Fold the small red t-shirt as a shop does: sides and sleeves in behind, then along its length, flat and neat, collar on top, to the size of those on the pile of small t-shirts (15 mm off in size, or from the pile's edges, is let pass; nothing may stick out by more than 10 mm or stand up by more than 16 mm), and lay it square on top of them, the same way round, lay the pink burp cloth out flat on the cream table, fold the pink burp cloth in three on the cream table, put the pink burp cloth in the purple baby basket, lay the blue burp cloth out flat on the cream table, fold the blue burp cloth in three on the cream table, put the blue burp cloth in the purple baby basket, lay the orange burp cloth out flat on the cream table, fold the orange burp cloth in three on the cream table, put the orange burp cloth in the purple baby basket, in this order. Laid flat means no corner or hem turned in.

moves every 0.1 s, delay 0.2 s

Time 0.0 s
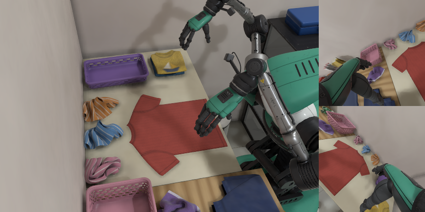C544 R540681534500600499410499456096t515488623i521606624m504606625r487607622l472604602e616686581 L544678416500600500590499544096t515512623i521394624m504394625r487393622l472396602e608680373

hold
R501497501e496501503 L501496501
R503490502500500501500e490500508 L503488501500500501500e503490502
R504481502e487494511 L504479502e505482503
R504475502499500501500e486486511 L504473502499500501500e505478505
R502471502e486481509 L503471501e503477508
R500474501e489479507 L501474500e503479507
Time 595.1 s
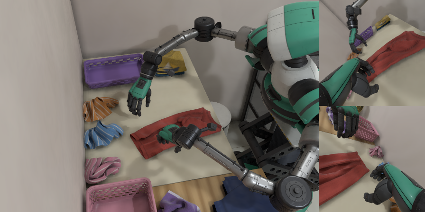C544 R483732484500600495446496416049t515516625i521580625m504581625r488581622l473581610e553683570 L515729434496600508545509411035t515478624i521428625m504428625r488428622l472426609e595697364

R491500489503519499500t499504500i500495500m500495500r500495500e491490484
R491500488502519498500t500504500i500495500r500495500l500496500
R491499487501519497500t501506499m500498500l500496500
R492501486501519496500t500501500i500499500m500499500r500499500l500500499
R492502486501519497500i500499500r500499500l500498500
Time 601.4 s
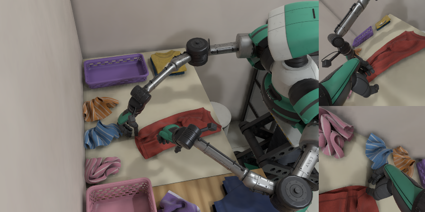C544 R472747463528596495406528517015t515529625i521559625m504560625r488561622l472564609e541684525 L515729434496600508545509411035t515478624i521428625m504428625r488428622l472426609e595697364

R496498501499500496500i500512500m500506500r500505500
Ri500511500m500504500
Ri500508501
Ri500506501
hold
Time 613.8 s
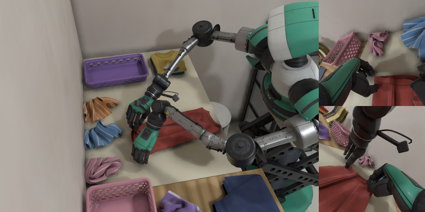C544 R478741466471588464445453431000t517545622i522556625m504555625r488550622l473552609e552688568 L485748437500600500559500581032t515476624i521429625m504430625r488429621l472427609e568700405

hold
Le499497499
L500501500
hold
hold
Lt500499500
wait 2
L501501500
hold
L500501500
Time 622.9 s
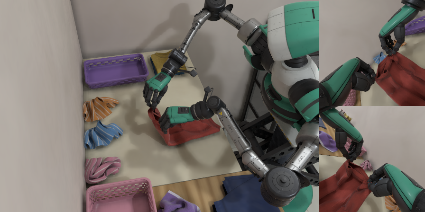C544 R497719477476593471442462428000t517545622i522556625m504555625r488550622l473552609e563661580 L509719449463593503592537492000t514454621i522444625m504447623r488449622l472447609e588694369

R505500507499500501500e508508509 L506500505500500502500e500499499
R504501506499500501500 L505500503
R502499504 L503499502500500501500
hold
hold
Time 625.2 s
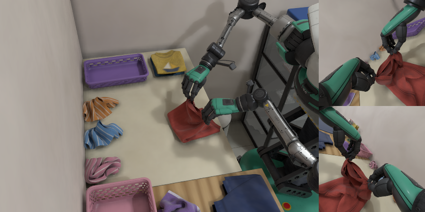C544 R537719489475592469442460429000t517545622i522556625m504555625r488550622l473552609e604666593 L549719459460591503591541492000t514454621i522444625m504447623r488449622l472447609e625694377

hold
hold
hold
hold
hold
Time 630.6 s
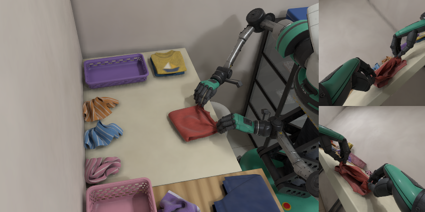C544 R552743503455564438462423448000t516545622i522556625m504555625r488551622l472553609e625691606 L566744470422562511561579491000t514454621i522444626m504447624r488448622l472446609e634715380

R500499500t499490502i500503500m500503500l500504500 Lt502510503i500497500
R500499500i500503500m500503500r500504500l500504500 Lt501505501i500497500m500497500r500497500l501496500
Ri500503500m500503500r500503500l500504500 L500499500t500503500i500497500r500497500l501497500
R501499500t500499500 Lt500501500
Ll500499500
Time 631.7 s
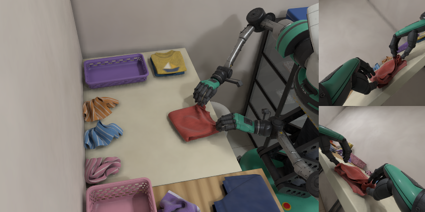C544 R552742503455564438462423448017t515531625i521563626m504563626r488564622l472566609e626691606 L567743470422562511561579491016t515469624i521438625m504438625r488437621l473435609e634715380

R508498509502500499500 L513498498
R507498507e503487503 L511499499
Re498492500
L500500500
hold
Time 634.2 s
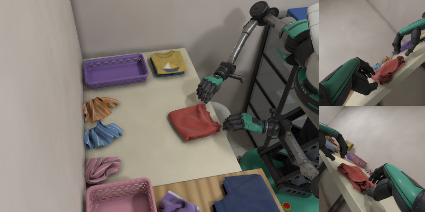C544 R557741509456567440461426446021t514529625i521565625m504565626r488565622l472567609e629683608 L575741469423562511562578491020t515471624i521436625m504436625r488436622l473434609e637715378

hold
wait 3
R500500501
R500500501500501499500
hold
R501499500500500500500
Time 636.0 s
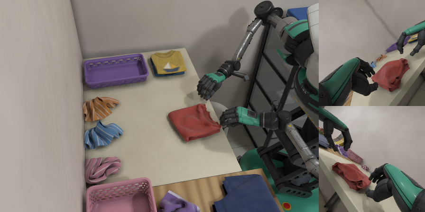C544 R557738512451570448452428450028t515525625i521568625m504569626r487569622l473571609e635683610 L569731466438577516574564479026t515474624i521432625m504432625r488432622l473430610e638702370

R507495522497505504500t500494500i500506500m500506500r500506500l500506500 L471498509496509489500t500507500i500493500m500493500r500494500l500493500
R507494523496504504500t500499500i500501500m500501500r500501500l500501500 L471498511496509490500t500501500i500499500m500499500r500499500l500499500
R507496523497504504500t500494500i500505500m500506500r500505500l500505500 L472499512496508491500t500506500i500495500m500495500r500494500l500495500
R506496522497503503500t500490500i500509500m500510500r500509500l500509500 L473499511497507492500t500510500i500491500m500491500r500491500l500492500
R505498514498502502500t500489500i500511500m500511500r500511500l500511500 L482500508498504495500t500512500i500488500m500488500r500488500l500489500
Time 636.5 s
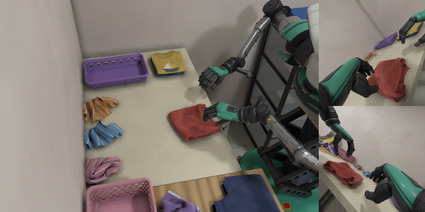C544 R559735523442564450451423458037t515521625i521573626m504573625r487574622l472576609e646682612 L555731470458589519580546462035t515478624i521428625m504428625r488428622l472425610e630690372

R502499506 L493499503t500509500
L499500500500500500500l500496499
hold
hold
Lt510495501i500493499m500497500l500499500
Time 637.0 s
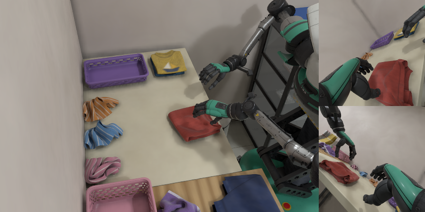C544 R560734528439561450452421462059t515510625i521584626m504584625r487585622l472587609e651680612 L549731473464592519580540456059t515490625i521416625m504416625r488415622l472414609e624685377

Lt538475496i502476496m500483502r499492500l500498500
Lt554451481i503460487m500458496r498477499l496489496
Lt543433463i505454476m501449487r497460491l492479490
Lt506429454i504467478m501457481r496457483l490473483
Lt486451467r497466479l492477483
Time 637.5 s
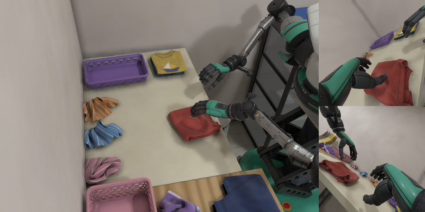C544 R560734528439561450452421462060t515509625i521584626m504584625r487585622l472587609e651680612 L549731473464591519581540457058t563458615i523384618m503385626r486399622l470406607e624685377

Lt481476484i501493493m500489491l496487488
Lt491494497m500492492r499491491
Lt496498499i500498498l499498497
L500506500t498499500i500499499
L500515500
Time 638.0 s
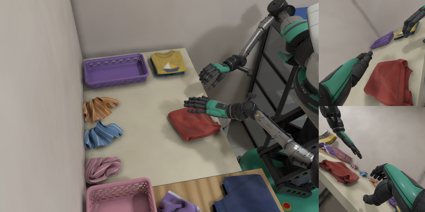C544 R560734528439561450452421462060t515509625i521584626m504584625r487585622l472587609e651680612 L549731473464591519581540457029t557397574i527357598m504349604r483356599l461381590e624685377

L500522500e501511501
L500525500501500501500e501513502
L500527500e502517502
L500530500
L500530500
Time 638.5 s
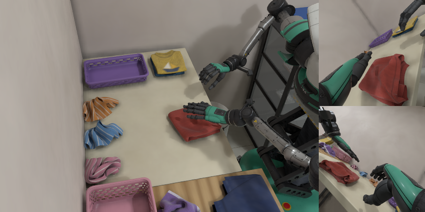C544 R560734528439561450452421462060t515509625i521584626m504584625r487585622l472587609e651680612 L549741473464591520580541457029t555396574i527357597m504347602r482355598l460380589e624690377

L500531501
L500529500500500501500
L501527500
L501524500e502513504
L500521500
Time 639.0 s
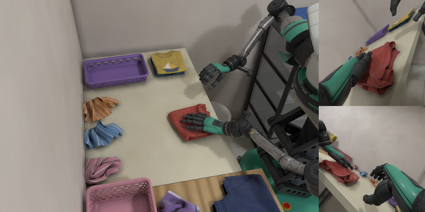C544 R560734528439561450452421462060t515509625i521584626m504584625r487585622l472587609e651680612 L549757473463591520580542457029t555396574i527357597m504347602r482355598l460380589e625701380

L500513500
L500506500
Ll500497496
Ll500497495
L500501499500500499500l500496495
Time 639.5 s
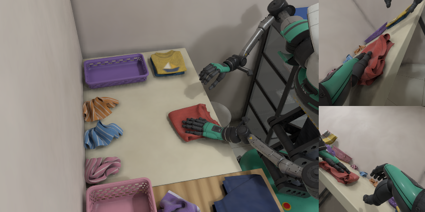C544 R560734528439561450452421462060t515509625i521584626m504584625r487585622l472587609e651680612 L549764473462590520579543457030t555396574i527356596m504346601r482355598l460380588e626706381

L501501499i500502502l499497495
L503501500500501499500l499497494
L506501501500502499500m500502502l499498497
L509501502499503499500i500502503l500499498
L511501503499504499500
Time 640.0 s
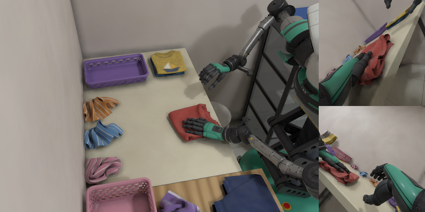C544 R560734528439561450452421462060t515509625i521584626m504584625r487585622l472587609e651680612 L549764473463590521579543456030t555396574i526356596m504346601r482355597l460377585e627706381

L512501503500505499500l500499499
L514502502500505499500i501502503l499498498
L515502502499505499500l499498497
L515501503499505500500i501503503
L514501503500505499500i501503503m501502503
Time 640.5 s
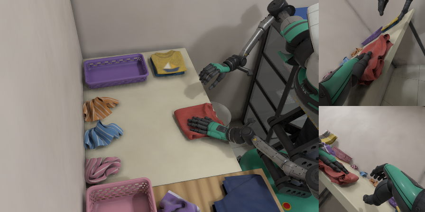C544 R560734528439561450452421462060t515509625i521584626m504584625r487585622l472587609e651680612 L555764474464590523576543451030t555396574i526356596m504346601r482355597l460377585e629706379

L513502503500505499500l500499499
L513501503499505499500i501502502l500498498
L512501503499505499500l500499498e500494497
L511501502499504499500l500499498e500494497
L510502502499503499500e500496498
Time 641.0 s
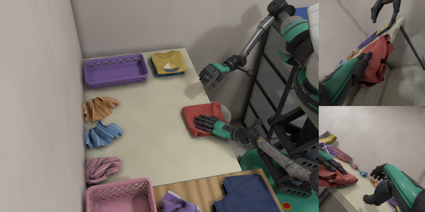C544 R560734528439561450452421462060t515509625i521584626m504584625r487585622l472587609e651680612 L562764476466590526571543444030t555396574i527356597m504346602r482355597l460377585e631705377

L507502501500502499500l500499498e500497499
Le499498499
L501501500499501499500i500503502l499498497
hold
Li500503503m500502501l499497496
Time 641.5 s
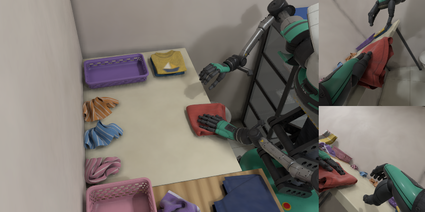C544 R560734528439561450452421462060t515509625i521584626m504584625r487585622l472587609e651680612 L565764477467590528569543442030t555396574i527356596m505346602r482355597l461379587e632704376

Ll500497495
Lm500502501l500497495
Ll500499498
Li500502503
Lm500502502l500499499
hold
Lm500502503
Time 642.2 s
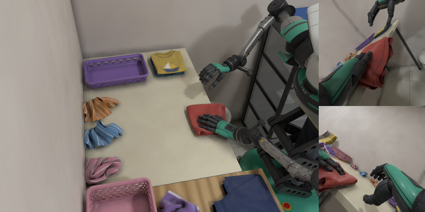C544 R560734528439561450452421462060t515509625i521584626m504584625r487585622l472587609e652680612 L565764477468590528569543441029t555396574i527357597m504347601r482355597l461378587e631704376

Ll499499498
hold
Lm501501502
Ll500499499
R502501499499500501500t500495500i500505500m500505500r500505500l500504499e496498500
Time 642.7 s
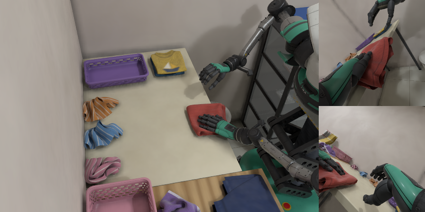C544 R560734528439561450452421462060t515509625i521584626m504584625r487585622l472587609e652680612 L565764477468590528569543441029t555396574i527357597m504347602r482355597l460377586e631704376

R507502497497501504500t500490500i500510500m500510500r500510500l500508498e492497500
R511504495496501506500t500496500i500504500m500504500r500504500l500503500e487498499 Ll500499498
R510507492496501505500t500494500i500505500m500506500r500505500l500505498e483501499
R506510490497501504500t500495500i500505500m500505500r500505500l500504498
R504516488t500489499i500511500m500511500r500510500l500507497 Ll500499499
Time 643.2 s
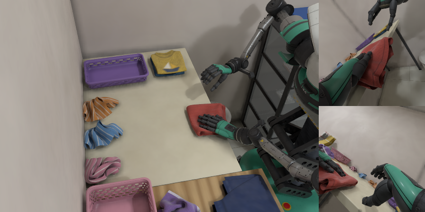C544 R563735527435557449456418465074t515502625i521592626m504592625r487592622l472594608e649679612 L565764477468590528569543441029t555396574i527357597m504347602r482355597l460377585e631704376

R504522486t500496500i500504500m500504500r500504500
R504523484t500493499i500505499m500507500r500507499l500507497 Li501502502m500502501
R503520482i500503499l500506497 Ll499499498
R502517478
R501512475 Li500502502
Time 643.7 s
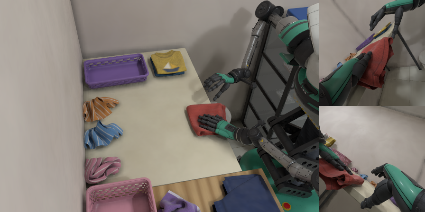C544 R565744520433553448458415468091t515493624i521598627m504600626r487600622l472599605e635684610 L565764477468590528569543441029t555396574i527357597m504347602r482355597l460377585e631704376

R499508475e478515490 Ll500499499
R498504476e482514490 Ll500498498
R498502478 Ll500499498
R497500480 Ll500499498
R497500482
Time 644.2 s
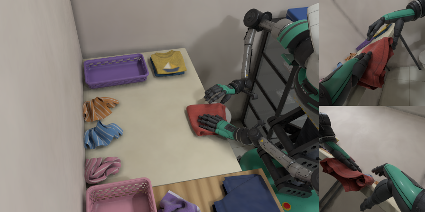C544 R566750507433553448458415468096t515490624i521603625m504604626r487604621l472603603e622691605 L565764477468590528569543441029t555396574i527357597m504347602r482355597l460377585e631704376

R497499485 Ll500498498
R498499492
hold
Lm501501502l499499498
hold
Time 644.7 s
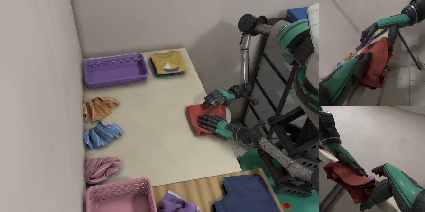C544 R564750499433553448458415467096t515490624i521603625m504604626r487604621l472603603e615695600 L565764477468590528569543441029t555396574i527357597m504347602r482355597l460377585e631703376

R500500500
Ll500499499
Ll500499499
Rt500504501i500497500m500496500r500496500l500497502
R501499501t500507502i500499500m500499500r500495500l500496502 Lm500502502l500499498
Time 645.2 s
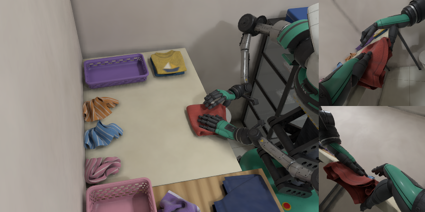C544 R564750499433553448459415467096t515490624i521603625m504604626r487604621l472603603e615695600 L565764477468590528569543441029t555396574i527357597m505347602r482355597l460377586e631704376

R501498501t500503501i500501500r500498500l500499500
R502498502t500504500i500501499m500496500r500495500l500498501
Rt500506500i500497499m500491500r500494500l500495502 Ll500499499
R502499501t500502499i500493499m500490500r500494500l500495503
R502498501t500504500m500494500r500494500l500495502
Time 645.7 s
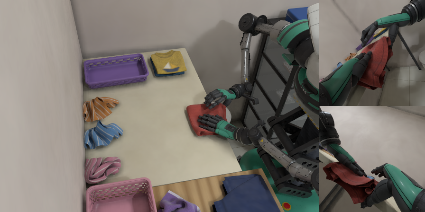C544 R565749500433553448459415467088t515496625i521598627m504600626r487598621l472600605e616694601 L565764477468590528569543441029t555396574i527357597m504347602r482355597l460378586e631704376

R502498502t500503500i500494499m500495500r500494500l500494503 Ll500499498
R502499502t500508500m500495500r500494500l500491502
R502499502t500510500i500495500m500495500r500494500 Lm500501502
R502499501t500510500i500495500m500492500r500494501l500493500 Ll500499499
R502499501t500509500i500495500m500495500r500494500l500495500
